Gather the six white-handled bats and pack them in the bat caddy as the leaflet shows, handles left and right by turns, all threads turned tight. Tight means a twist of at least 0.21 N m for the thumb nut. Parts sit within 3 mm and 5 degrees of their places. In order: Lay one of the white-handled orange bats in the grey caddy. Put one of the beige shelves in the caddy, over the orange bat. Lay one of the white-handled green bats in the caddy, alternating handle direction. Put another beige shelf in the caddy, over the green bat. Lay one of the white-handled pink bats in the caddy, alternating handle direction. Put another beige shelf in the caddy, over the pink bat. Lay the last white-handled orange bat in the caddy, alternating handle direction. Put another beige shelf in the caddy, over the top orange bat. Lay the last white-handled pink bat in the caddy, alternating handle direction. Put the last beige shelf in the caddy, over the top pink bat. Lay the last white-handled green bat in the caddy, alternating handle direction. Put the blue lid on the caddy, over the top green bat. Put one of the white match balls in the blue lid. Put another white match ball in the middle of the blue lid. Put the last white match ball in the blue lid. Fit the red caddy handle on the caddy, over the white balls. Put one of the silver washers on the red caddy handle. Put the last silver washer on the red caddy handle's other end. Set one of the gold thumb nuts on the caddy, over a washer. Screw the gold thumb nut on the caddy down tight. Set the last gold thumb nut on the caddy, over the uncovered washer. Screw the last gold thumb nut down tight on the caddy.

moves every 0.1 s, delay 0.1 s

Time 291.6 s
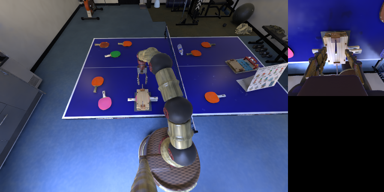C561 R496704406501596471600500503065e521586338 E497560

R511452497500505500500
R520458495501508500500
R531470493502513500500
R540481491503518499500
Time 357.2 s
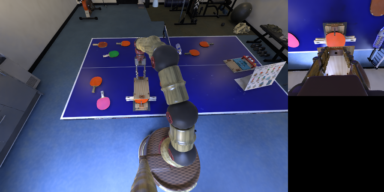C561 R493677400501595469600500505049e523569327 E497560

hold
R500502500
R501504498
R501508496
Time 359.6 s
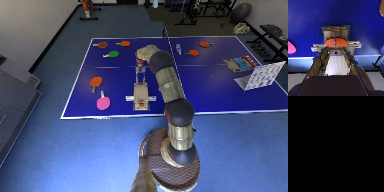C561 R492699402499595470600502503049e520580335 E497560

R501500505
R500500502
R500500500
hold
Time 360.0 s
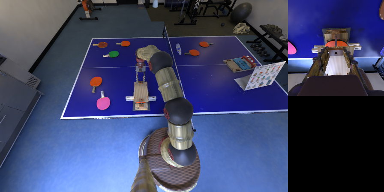C561 R491700405499596470600503504049e520582336 E497560

R501498499499500500500
hold
hold
hold
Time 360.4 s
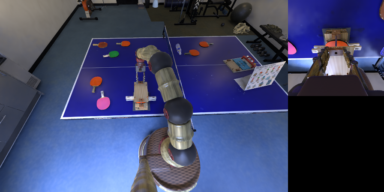C561 R491701405499595470600502504049e520583337 E497560

R502499499
R502501499
R501503498
R501503498
R501503499
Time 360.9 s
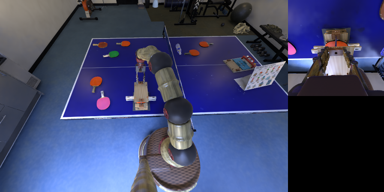C561 R491702405499595470600503504049e520584337 E497560

R502502499
R502503499
R502503499
R501503499
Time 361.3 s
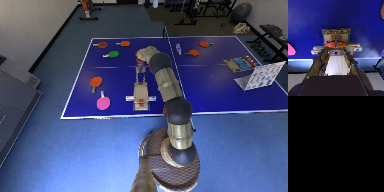C561 R491704405499595470600503503049e520585338 E497560

R501503499
R501503498
R501502498
hold
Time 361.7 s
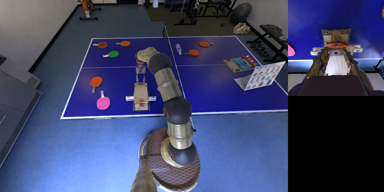C561 R491706405499595470600503503049e520586338 E497560

hold
hold
R501500499
R501503499500499499500
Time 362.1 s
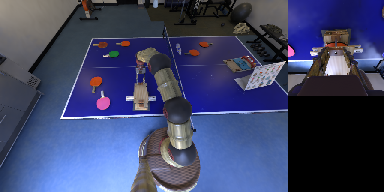C561 R491707405499595470600503503049e520586338 E497560

R501506499500500498500
R501507499500499498500
R501510499
R501512499
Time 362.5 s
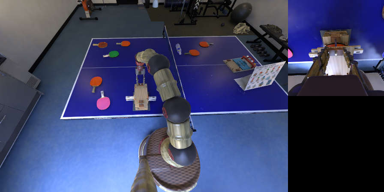C561 R491711405501595470600500504049e519588339 E497560

R502514499
R502515499
R501516498
R501516498
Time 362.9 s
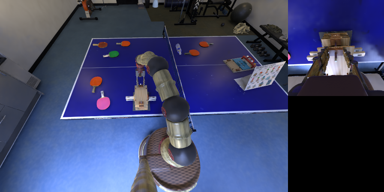C561 R491718405501595470600500503049e518592341 E497560

R501515499
R501515499
R502513499
R502510499
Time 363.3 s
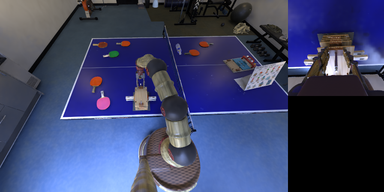C561 R491726405501595470600500504049e518597343 E497560

R501506499
R501504498
R501502499
R501502499
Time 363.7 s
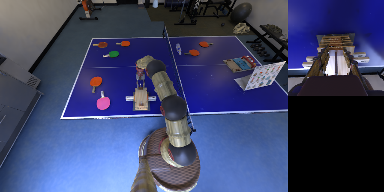C561 R491729405501595470600500504049e517600344 E497560

hold
R501499499501500500500
hold
hold
R501499499501500500515
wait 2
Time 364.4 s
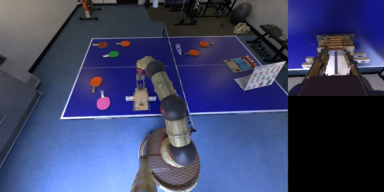C561 R491730405501595469600500504049e517601344 E497560

hold
hold
hold
hold
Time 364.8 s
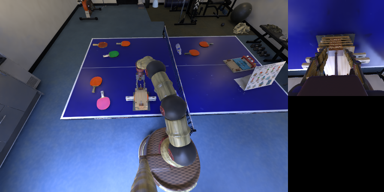C561 R491730405501595470600500504065e517601344 E497560

hold
R501495500
R501489501
R501482503
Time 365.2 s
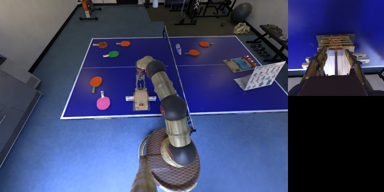C561 R491729405501595470600500504065e517601344 E497560

R501476504
R501468503
R501460501
R501453499
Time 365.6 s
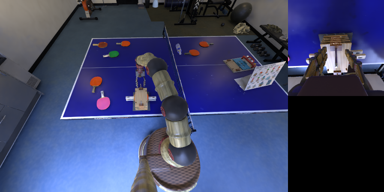C561 R491718407501595470600500504065e518596342 E497560

R501449499
R499447498500500500500
R495447497501499500500
R486453494502498500492
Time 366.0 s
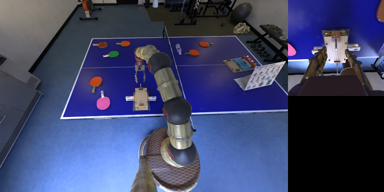C561 R490697407501596471600500504065e519584337 E497560

R474461492503497500500
R463473488505496500500
R456484486506495501500
R452492485507494501500
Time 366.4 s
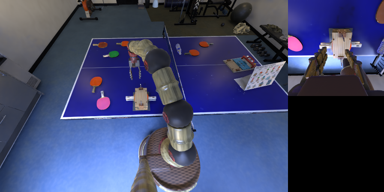C561 R477683403503597477600499509063e515574330 E497560

R452494485507494501500
R452494485507494502500
R452495485507494502500
R452495485508494502500
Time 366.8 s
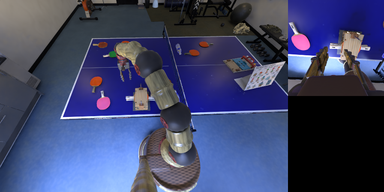C561 R456681398503599488598499518057e506571322 E497560

R451495485508494503500
R455495485507495503500
R461496487505495502500
R470496490504496502500
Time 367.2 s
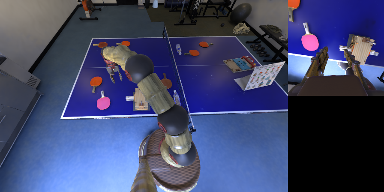C560 R436680392501600499596499526057e498570316 E497560

R481497493503498502500
R491497496502499502500
R497497498501499501500
hold
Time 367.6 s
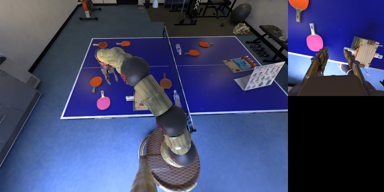C560 R428679390499600503596500529057e494570313 E497560

hold
hold
B501503500
B501510500
B502521499
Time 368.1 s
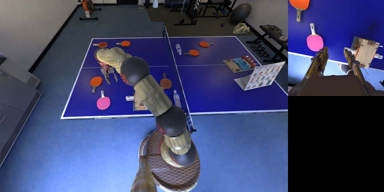C560 R428679390499600503596500530057e493571313 E497560

B503532499
B503541499
B504547499
B505552499
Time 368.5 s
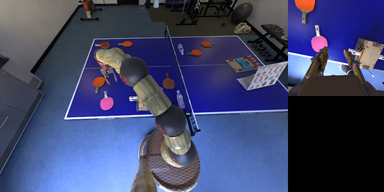C561 R426679390499600502595500530057e491571313 E497560

B505554499
R504497499 B504553499
B504549499
B504543499
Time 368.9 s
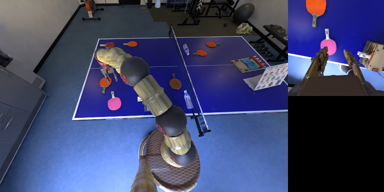C561 R428679390499600503596500530057e494570313 E497560

B503536499
B502526499
B501515500
hold
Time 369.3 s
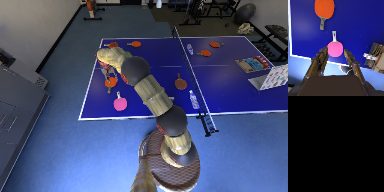C561 R429679390499600503596500530057e496570313 E497560

hold
hold
hold
hold
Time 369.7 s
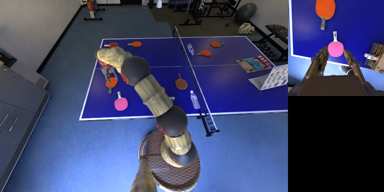C560 R428679390499600503596500530057e493570313 E497560

R499505500
R501511501
R501524502
R499535504
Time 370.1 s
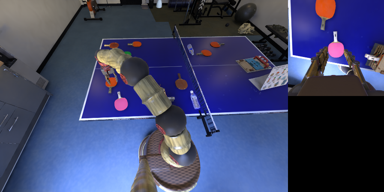C560 R428682390499600502595500530057e493572314 E497560

R498545504
R497549504
R498551503
R499551503
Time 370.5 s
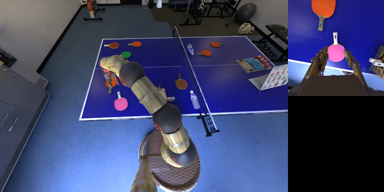C561 R427701392500600502596500530057e489582319 E497560

R500551502
R500552501
R500552500
R500551500
